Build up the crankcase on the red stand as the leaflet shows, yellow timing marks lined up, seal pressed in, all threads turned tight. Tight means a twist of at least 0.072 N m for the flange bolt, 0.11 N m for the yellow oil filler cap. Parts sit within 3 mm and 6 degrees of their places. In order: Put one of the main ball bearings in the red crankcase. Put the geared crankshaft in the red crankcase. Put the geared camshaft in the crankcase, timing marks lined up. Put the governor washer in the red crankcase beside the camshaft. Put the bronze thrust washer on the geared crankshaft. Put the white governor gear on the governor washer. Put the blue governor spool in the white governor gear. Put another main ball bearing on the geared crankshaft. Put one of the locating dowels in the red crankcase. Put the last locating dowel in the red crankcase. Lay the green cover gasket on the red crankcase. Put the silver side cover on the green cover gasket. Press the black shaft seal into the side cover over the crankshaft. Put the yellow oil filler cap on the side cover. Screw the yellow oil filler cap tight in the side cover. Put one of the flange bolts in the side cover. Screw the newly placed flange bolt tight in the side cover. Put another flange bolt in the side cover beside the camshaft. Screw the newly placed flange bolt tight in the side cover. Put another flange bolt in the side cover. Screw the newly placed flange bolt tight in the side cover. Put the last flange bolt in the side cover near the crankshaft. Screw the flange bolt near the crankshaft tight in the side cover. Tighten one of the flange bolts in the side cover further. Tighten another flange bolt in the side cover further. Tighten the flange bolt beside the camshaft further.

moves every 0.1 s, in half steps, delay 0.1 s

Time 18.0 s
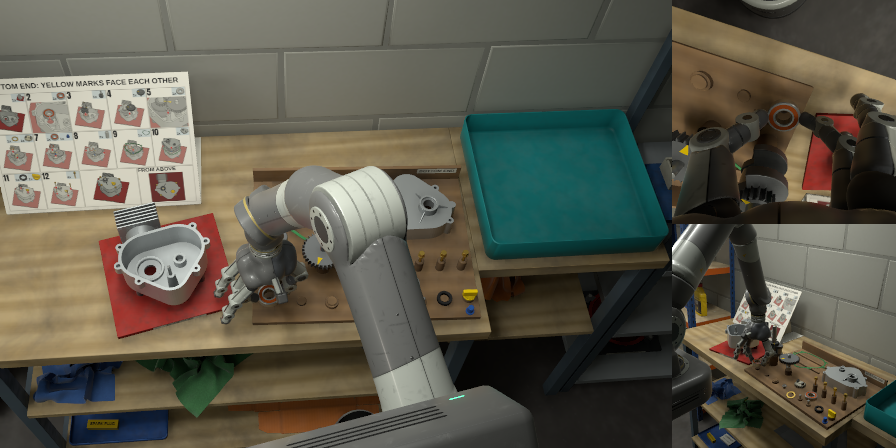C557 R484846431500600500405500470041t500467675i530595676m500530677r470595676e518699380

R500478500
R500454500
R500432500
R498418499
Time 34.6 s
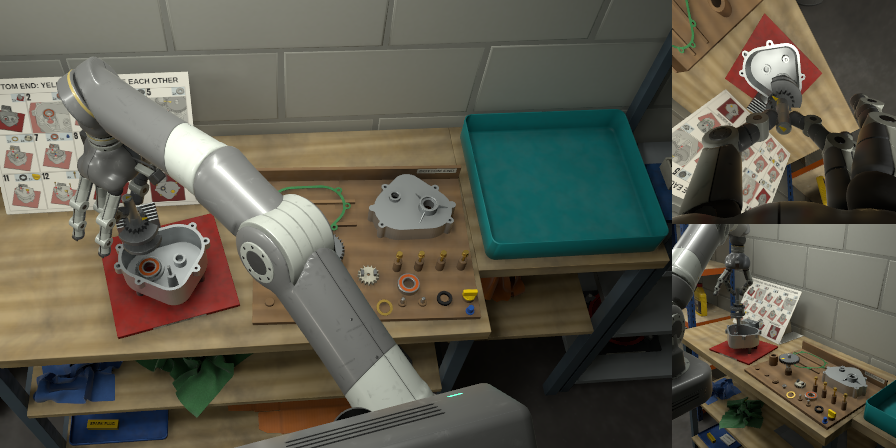C557 R423787443501600497444498417012t500480675i530595676m500515678r470595676e495713378

R499516502496498501500
R499540504494496500500
R499554502
R500550500
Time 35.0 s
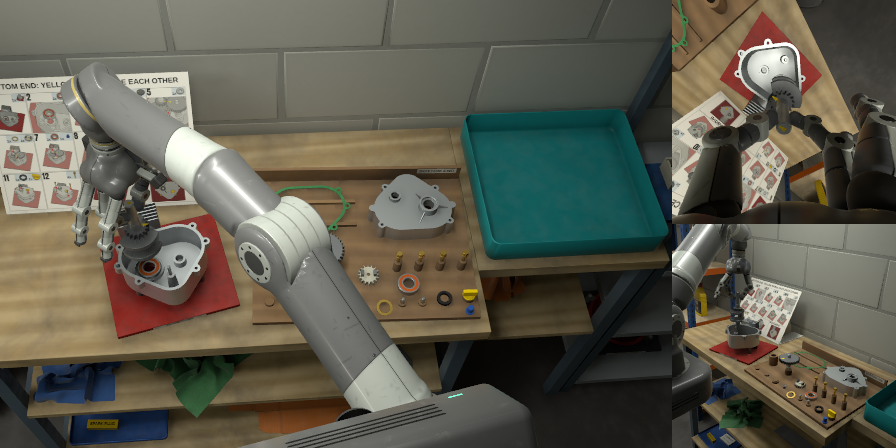C557 R422796444501600494445496416012t500480675i530595676m500515678r470595676e494718380

R503536497
R502522499
R502516499
R501516498
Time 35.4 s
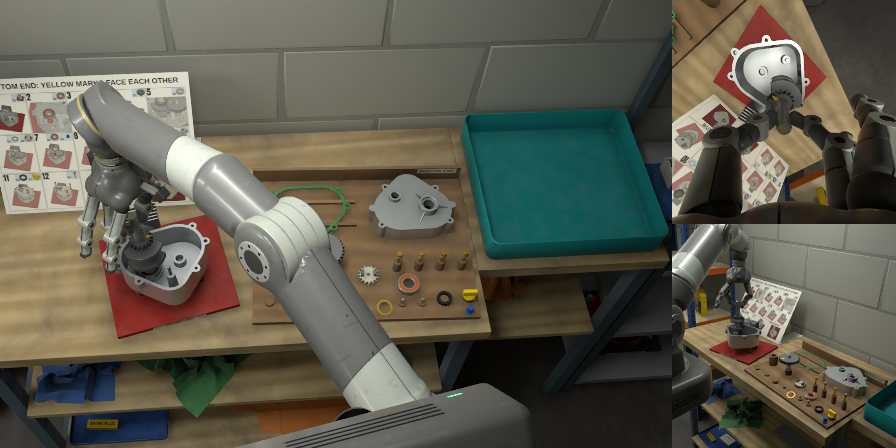C557 R422804443501600494445496416012t500480675i530595676m500515678r470595676e494719382

R501524498500500500500
R502532499
R502530499
R502520501
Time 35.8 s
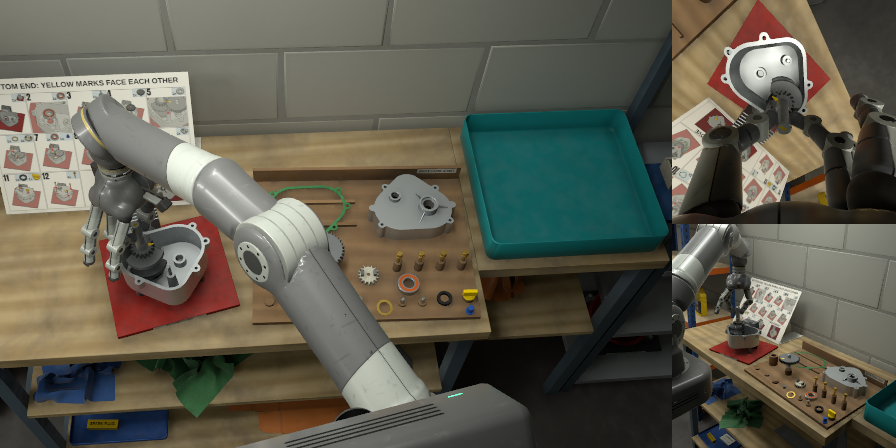C557 R422812443501600494445496416012t500480675i530595676m500515678r470595676e494722383

R501506498
hold
hold
R502496501
R502502501t500522490m500465480
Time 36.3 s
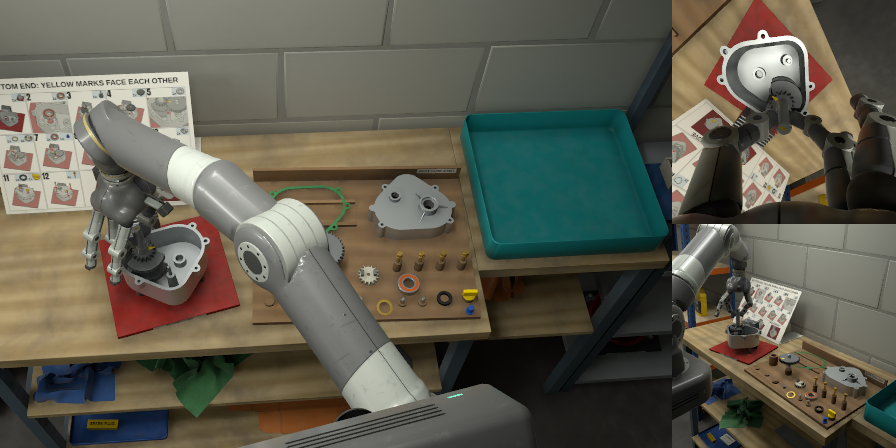C557 R422814443501600494445496416012t500480675i530595676m500515678r470595676e494722383

Rt500508497m500487495
Rt500499500m500501500
Rt500498500m500502500
Rt500497500m500502500
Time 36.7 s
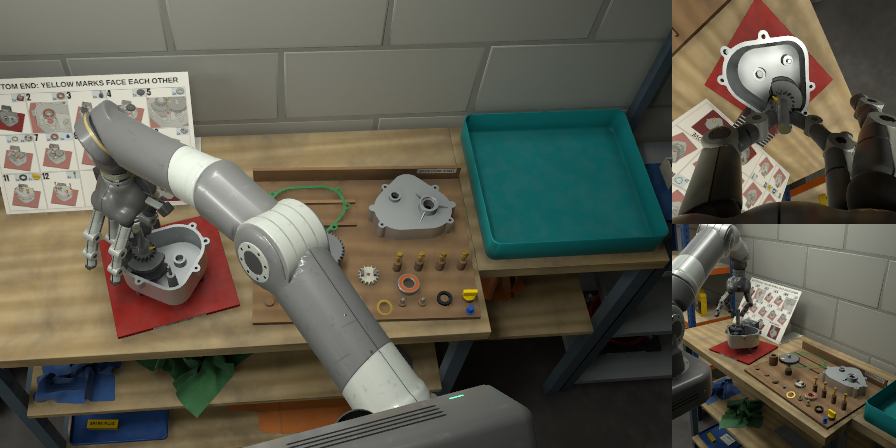C557 R422814443501600494445496416016t500479675i530595676m500518678r470595676e494722383

Rt500496500m500503500
Rt500492500i500514492m500509499r500514492
Rt500494501i500517491m500508500r500517491
Ri500517490m500505500r500519488
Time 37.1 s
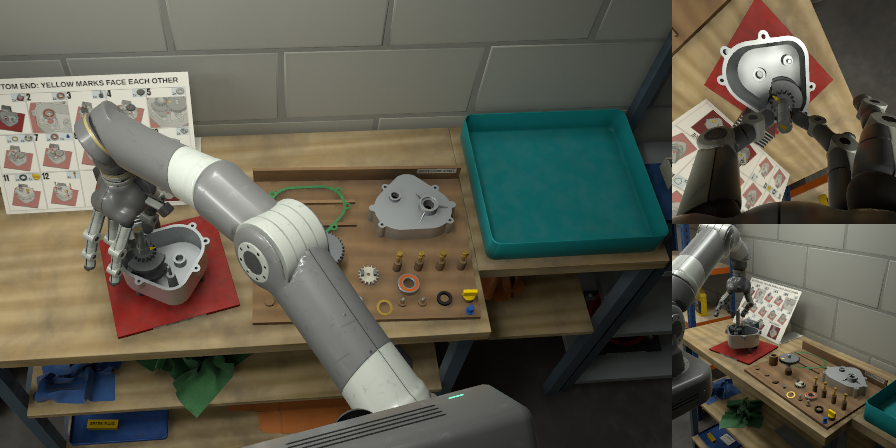C557 R422814443501600494445496416030t500472675i530606670m500525678r470606671e494722383

Ri500514490r500516489
R501498498i500513490r500512491
R501490498r500508494
R500478500i500506496
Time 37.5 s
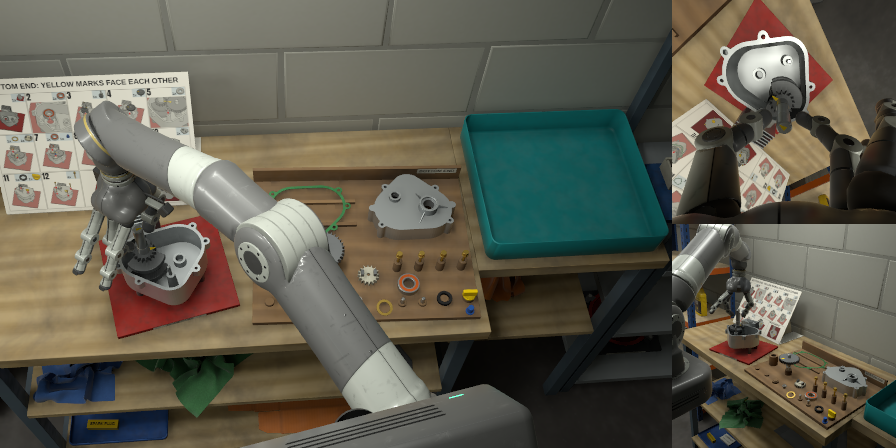C557 R422813443501600494445496416032t500471676i530622659m500526678r470623658e494722383

R500464500
R500458500r500502498
R502460501
R502468501i500502498
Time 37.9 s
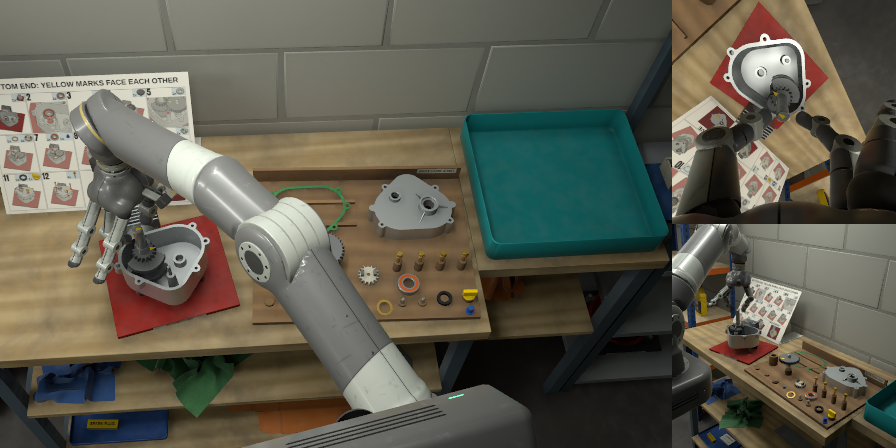C557 R422805443501600495445496416032t500471676i530623659m500526678r470622659e494719382

R500482500r500503497
hold
hold
hold
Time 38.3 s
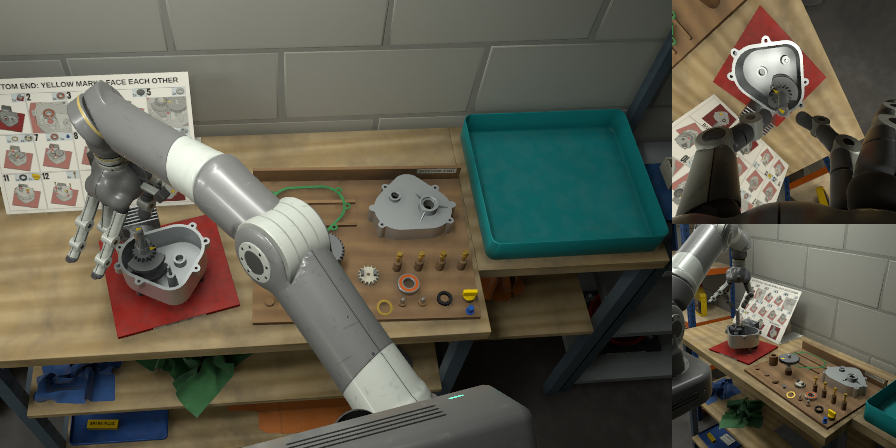C557 R422803443501600494445496416032t500471676i530623659m500526678r470622659e494719381

hold
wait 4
R499500502
hold
hold
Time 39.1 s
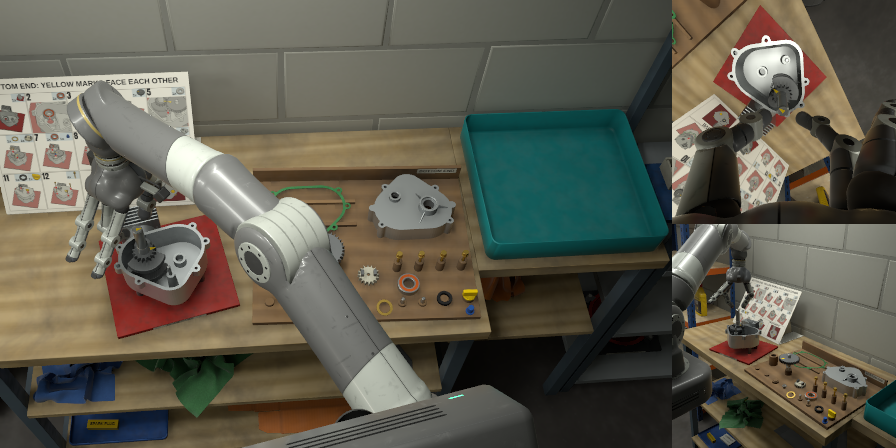C557 R422803443501600494445496416032t500471676i530623659m500526678r470622659e494719381

hold
R510486501500512500500t500492500m500508500
R520472501500526500500t500483500m500517500
R532474503500540500500t500476500m500523500
R543486501500554500500t500473500m500526500
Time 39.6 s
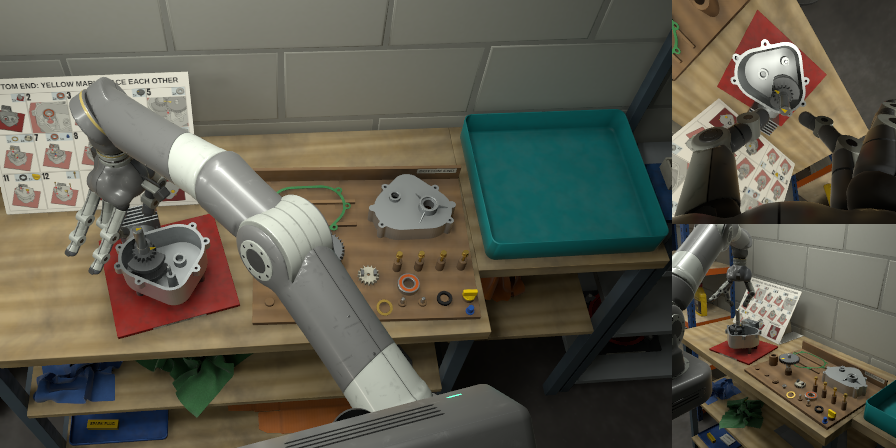C557 R425799444500600495434496425053t500461676i530623659m500538678r470622659e497714380

R552494506500566500500m500519500
R559496506500572500500
R561498504500576500500t500494499e529454479
R559500504500576500500e523458475
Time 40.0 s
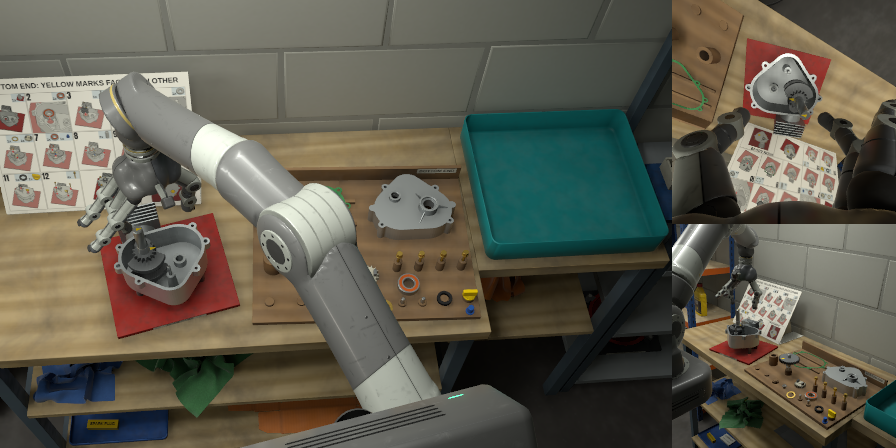C557 R437798445497600496406496467097t500439676i530623659m500560678r470622659e505704377

R559500504500576500500m500501500
R561500506500576500500
R561498506501576498500
R559498504501576498500
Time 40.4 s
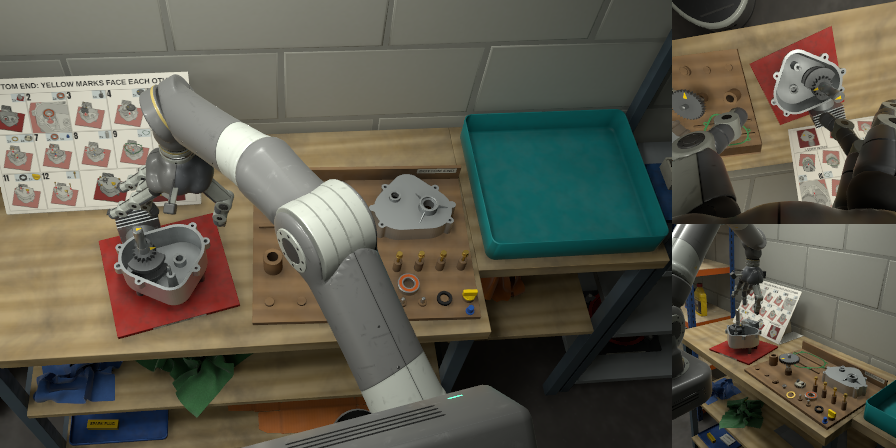C557 R450798446495600498404496526100t500437676i530623659m500560678r470622659e509696372

R557500503501576498500
R557500503498574499500
R557500505498574499500
R559500506501576498500
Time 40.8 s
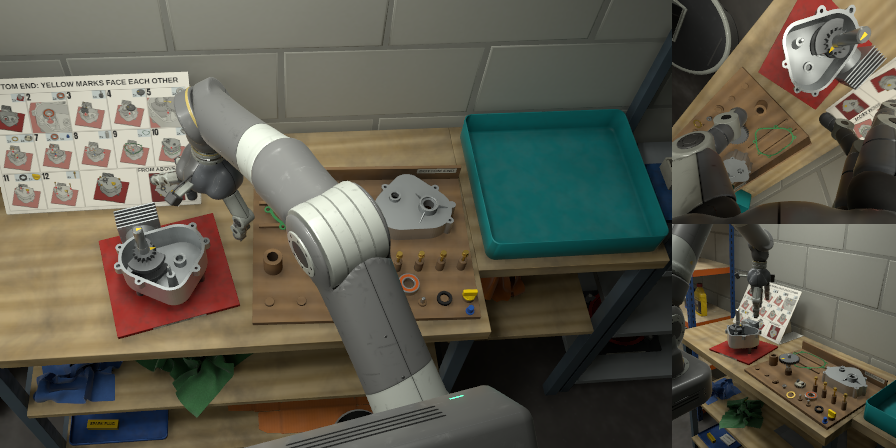C557 R463798447496600501435497576100t500437676i530623659m500561678r470622659e512691368

R559500506501576498500
R559498504499576498500
R559500506499576498500
R557500505499576498500
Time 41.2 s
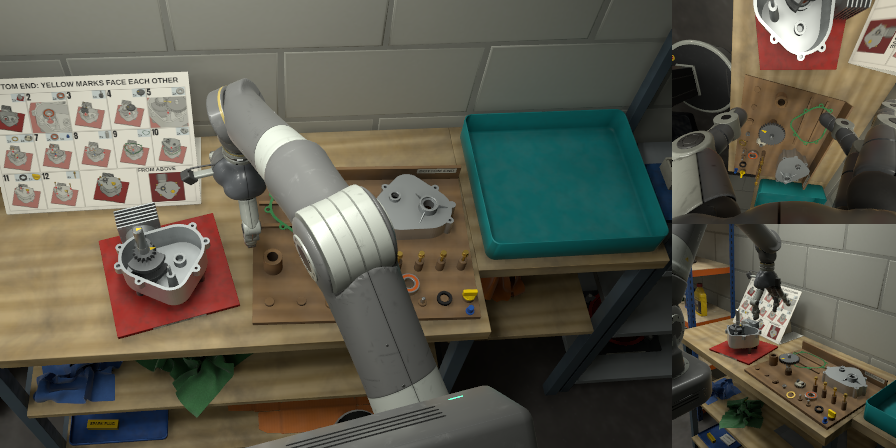C557 R476798448498600502488498599100t500437676i530623659m500561678r470622659e513688364

R557500503500576500500
R559500504500574500500
R559500506498574499500
R558500508499576498500
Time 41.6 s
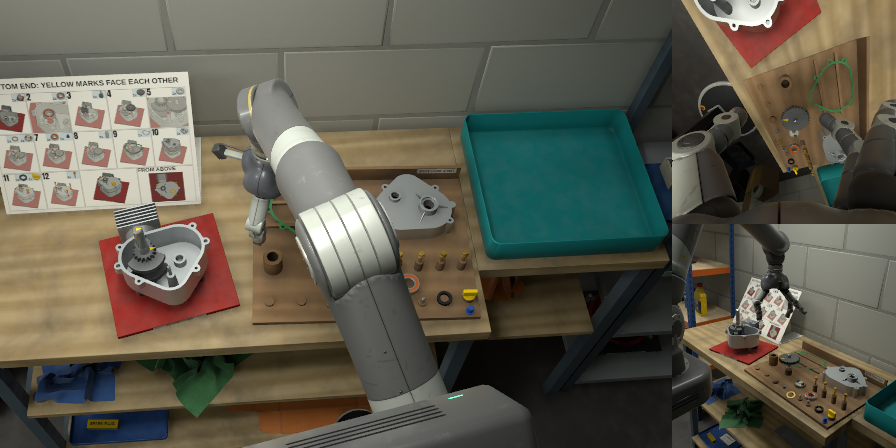C557 R489798450499600502546498589100t500437676i530623659m500561678r470622659e514686362

R559500506499576498500e489502495
R557502503498574499500
R559510506498574499500
R556526507500572500500
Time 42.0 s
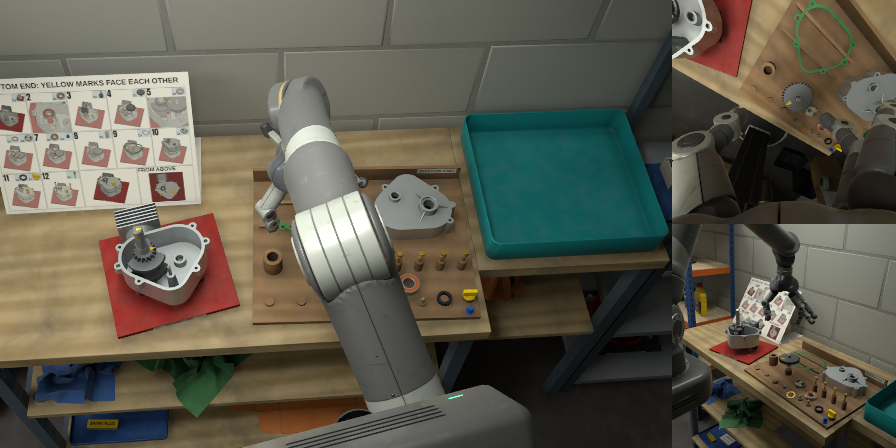C557 R502798451501600501588499548100t500437676i530623659m500561678r470622659e512687362

R545564504500558500500
R531596502499540498500
R516602502501520498500
R504588501
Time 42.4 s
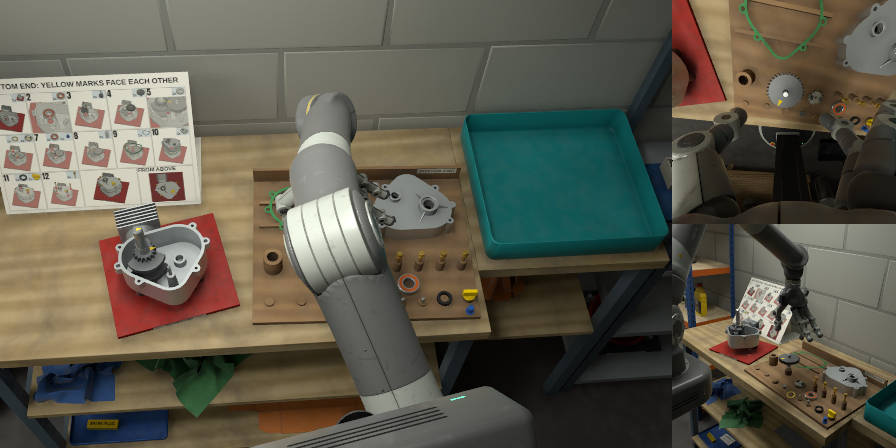C557 R511814452502600499599498510100t500437676i530623659m500561678r470622659e508694369

R501562498
R501542498
R498522499
hold
